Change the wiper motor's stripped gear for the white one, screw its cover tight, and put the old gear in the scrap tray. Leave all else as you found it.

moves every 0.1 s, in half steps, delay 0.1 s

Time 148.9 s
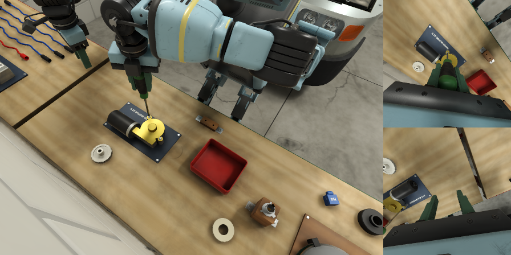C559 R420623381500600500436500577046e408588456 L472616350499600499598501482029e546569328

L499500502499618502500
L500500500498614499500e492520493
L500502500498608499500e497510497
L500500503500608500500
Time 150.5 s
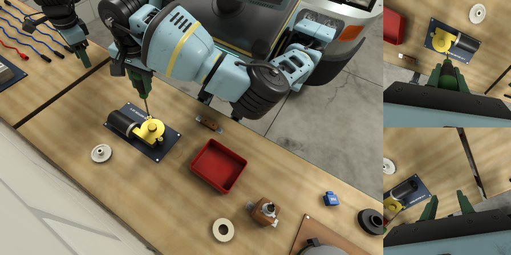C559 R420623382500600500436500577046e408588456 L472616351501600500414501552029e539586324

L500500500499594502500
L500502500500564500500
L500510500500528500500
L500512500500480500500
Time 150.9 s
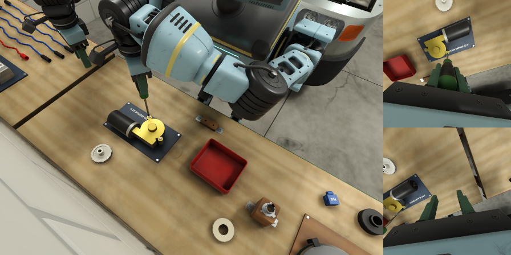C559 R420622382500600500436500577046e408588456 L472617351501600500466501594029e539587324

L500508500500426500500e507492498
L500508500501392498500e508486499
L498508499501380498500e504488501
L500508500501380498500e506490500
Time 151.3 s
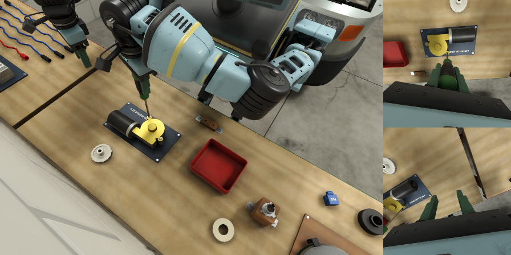C559 R420622382500600500436500577046e408588456 L472617351501600500430501571029e540586323

L500508500501378498500e507484501
L500508500501378498500
L498508499501378498500
L497508500501378498500e509484502
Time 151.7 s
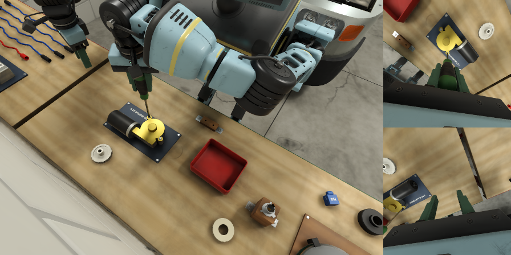C559 R420623382500600500436500577046e408588456 L472617351500600501401500490029e542582324

L497508500501378498500e510480504
L500506500500380500500e509482502
L498506499500380500500
L498506499503378500500e509478505
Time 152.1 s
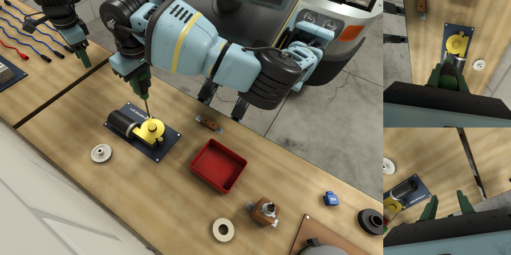C559 R420622382500600500436500577046e408588456 L472617351500600501445500416029e543578325

L498506499501378498500
L500506500500378500500e508476509
L498506499500378500500
L498506499500378500500e508474512
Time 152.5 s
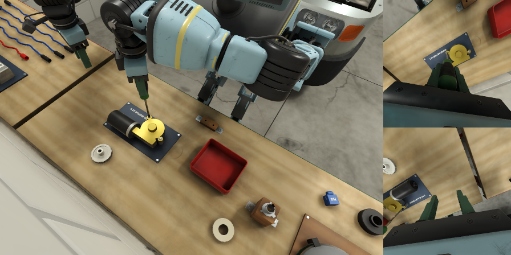C559 R420623382500600500436500577046e408588456 L471617351499600500542501409029e545572327

L498506499500378500500
L498506499500378500500e510470516
L500506497500380500500
L501506498500388500500
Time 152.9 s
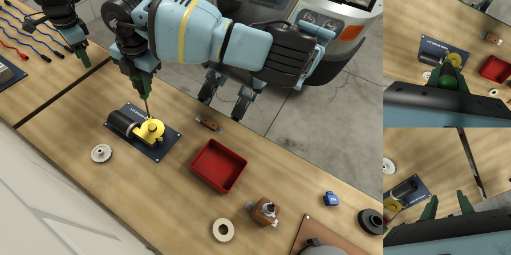C559 R420622382500600500436500577046e408588456 L471617350499600499594501465029e546567329

L501506498500404500500e498510493
L500506500500434500500
L498506499500468500500
hold
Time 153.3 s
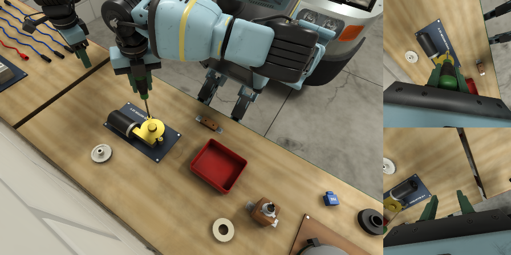C559 R420623382500600500436500577046e408588456 L472617350499600499595501531029e547567330

hold
hold
L500498497
L501492498502506501500
L500490500500548500500
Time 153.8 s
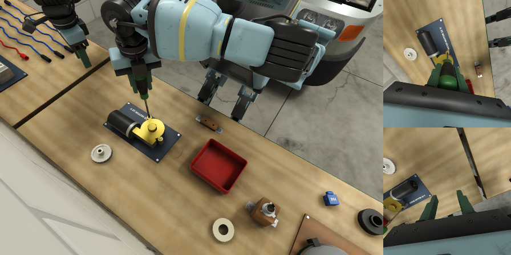C559 R420623382500600500436500577046e408588456 L472617350499600499594501535029e546567330

L500494500500594500500
L499500502500614500500
L498500499500618500500e492526488
L500500500497618500500
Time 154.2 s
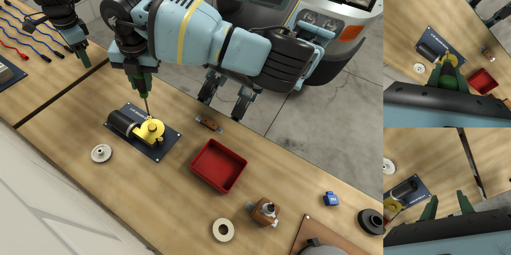C559 R420623382500600500436500577046e408588456 L471616350499600500598501478029e545571327

L499500502499618502500e491522492
L499500502500620500500
L500500500500620500500e492522493
L502502501500618500500
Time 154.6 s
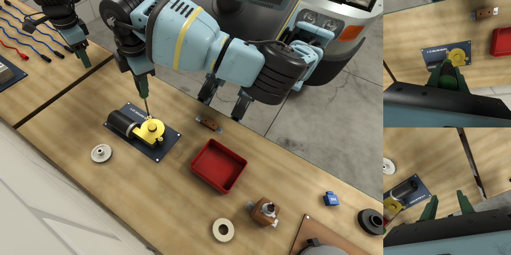C559 R420623382500600500436500577046e408588456 L471616350499600501544501410029e544576325

L502500501497618500500e493518496
L499500502499618502500
L499500502500620500500e490518499
L500500500500620500500
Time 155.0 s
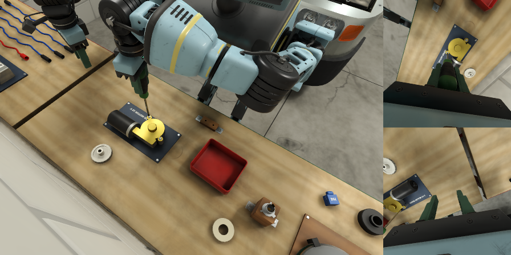C559 R420622382500600500436500577046e408588456 L471616351500600501458500409029e542581324

L503500500497618500500e494516498
L503500500499618502500
L502500501500620500500e496512499
L500500500500620500500
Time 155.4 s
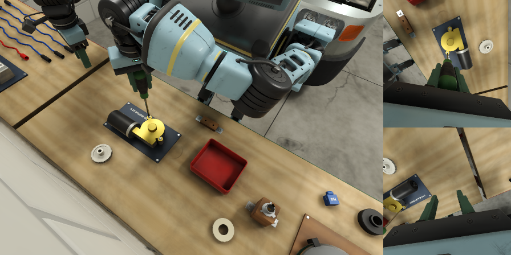C559 R420622382500600500436500577046e408588456 L472616351500600500403500476029e540585324

L500500500499618502500
L500500500499618502500e496512499
L500500500500616500500e500502500
L500498500500602500500e506480502
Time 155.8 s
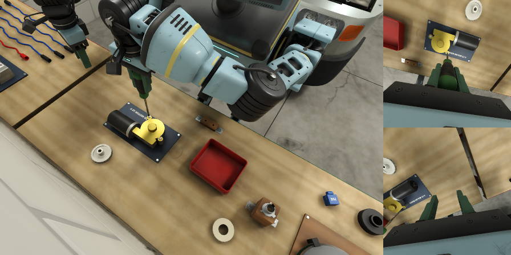C559 R420623382500600500436500577046e408588456 L472616351501600500421501561029e539588323

L500500500499580502500e510478501
L500506500499546502500
L500514500500508500500
L498510499501454498500
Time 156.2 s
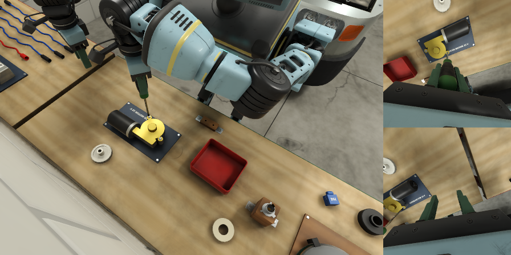C559 R420623382500600500436500577046e408588456 L472617351500600499468501595029e540585324

L500506500501406498500e506492500
L500506500500384500500
L500506500500380500500e507484501
L498506499501378498500
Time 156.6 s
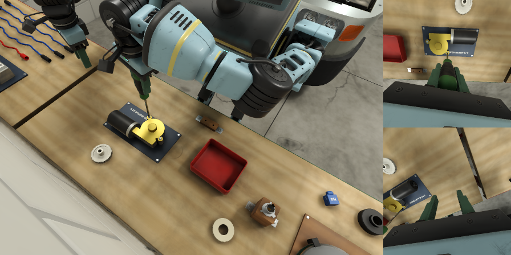C559 R420622382500600500436500577046e408588456 L472617351500600499422501563029e541584324

L498506499501378498500e507482504
L499506502501378498500
L499506502500380500500e507482504
L499506502500380500500
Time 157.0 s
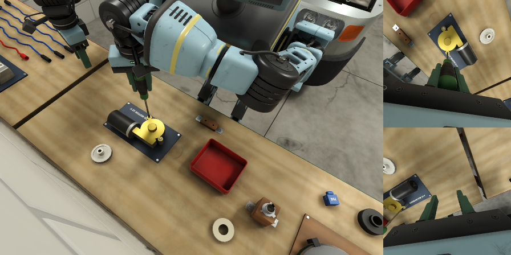C559 R420623382500600500436500577046e408588456 L472617351500600501402501478029e542580324

L498506499501378498500e509480505
L498506499501378498500
L498506499501378498500e509476508
L498506499501380498500
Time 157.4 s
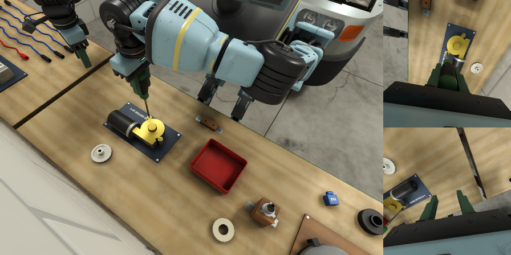C559 R420622382500600500436500577046e408588456 L471617351500600501456500410029e544575326

L500506500500380500500e511476509
L500506500500378500500
L498506499501378498500e507472517
L498506499501380498500
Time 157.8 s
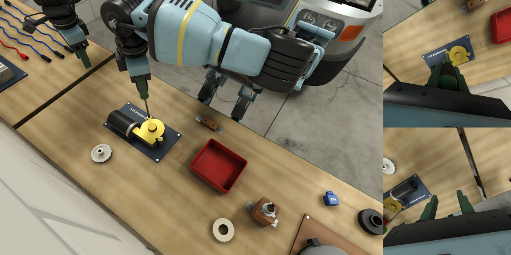C559 R420623382500600500436500577046e408588456 L471617350499600500542500409029e546570328

L500506500500380500500e508472518
L500506500500380500500
L500506500500382500500
L500506500500396500500e500496503
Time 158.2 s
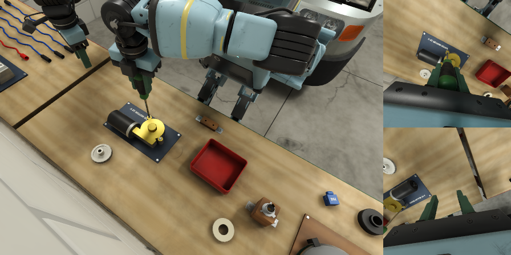C559 R420623382500600500436500577046e408588456 L472617350499600500597501475029e547564332

L500506500500416500500e499516486
L501506498502450501500
hold
hold
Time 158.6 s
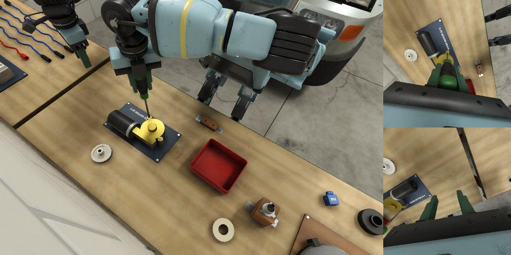C559 R420623382500600500436500577046e408588456 L472617350499600499594501535029e548564331

hold
L497498500e495510496
L498492499501506498500e492518491
L500490500500548500500e493526483
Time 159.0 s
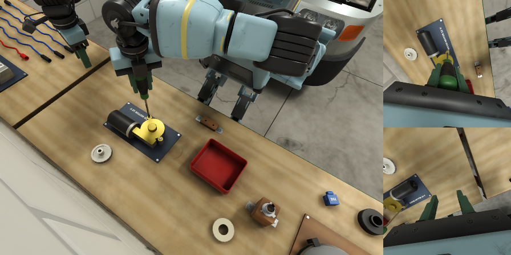C559 R420623382500600500436500577046e408588456 L472617350499600499594501535029e547565331

L500496500499594502500e492530482
L500500500500614500500
L499500502500616500500e491524489
L497500500500612500500
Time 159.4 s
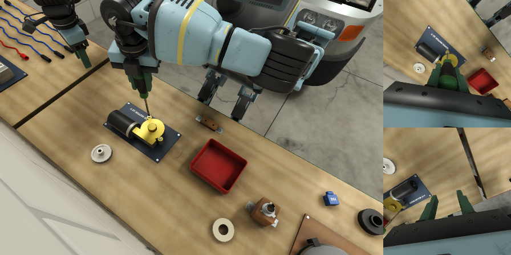C559 R420623382500600500436500577046e408588456 L472616350499600500598501478029e545571327

L500500500499608502500e494512495
L500500500499608502500
L500500500499614502500e491516495
L500500503498618499500
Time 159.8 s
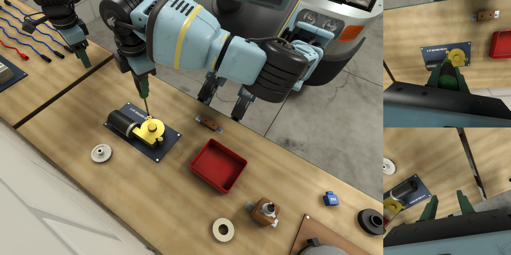C559 R420622382500600500436500577046e408588456 L471616350499600500550501413029e544575325

L500500503498618499500e491518498
L499500502500618500500
L500500500500620500500
L502500501499620502500e495516496
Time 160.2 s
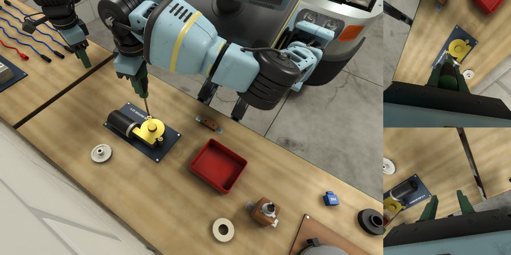C559 R420623382500600500436500577046e408588456 L471616351500600501454501411029e541581324

L502500501499618502500
L503500500499618502500
L500500500500620500500e493514499
L500500500498620499500
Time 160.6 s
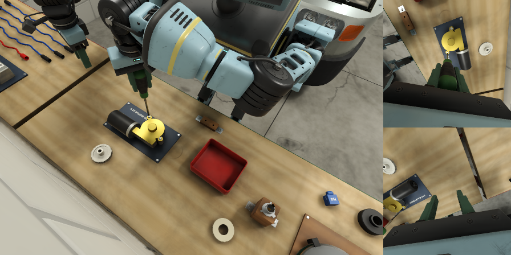C559 R420622382500600500436500577046e408588456 L472616351500600500402500481029e540584324

L500500500499618502500
L501502498499618502500e497512497
L501500498500618500500
L500500500500608500500e502492501
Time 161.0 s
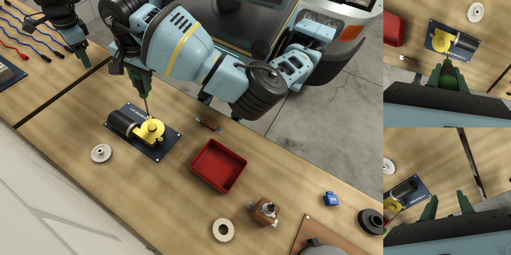C559 R420623382500600500436500577046e408588456 L472616350500600499423501564029e539587324

L500500500500590500500
L500504500499556502500e504496498
L500512500
L500510500500470500500
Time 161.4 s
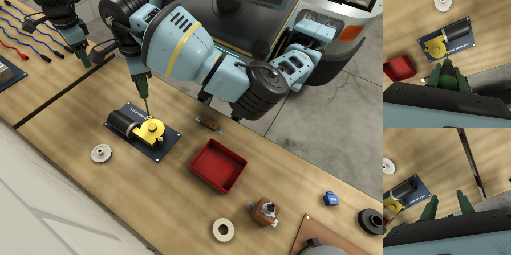C559 R420623382500600500436500577046e408588456 L472617351500600499467501594029e540586323

L500508500501418498500
L499508502501388498500e504488501
L499508502501378498500e506482502
L500508500501378498500e507486501
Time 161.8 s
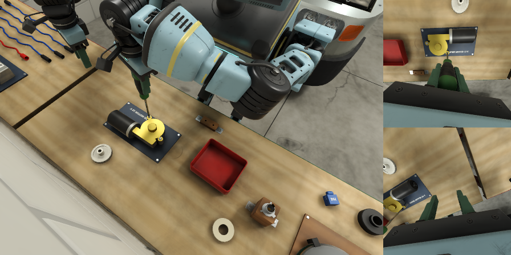C559 R420622382500600500436500577046e408588456 L472617351500600499427501568029e540585324

L498508499503378500500e506490500
L498506499501378498500e506486502
L497506500501378498500
L499506502501380498500e507482504
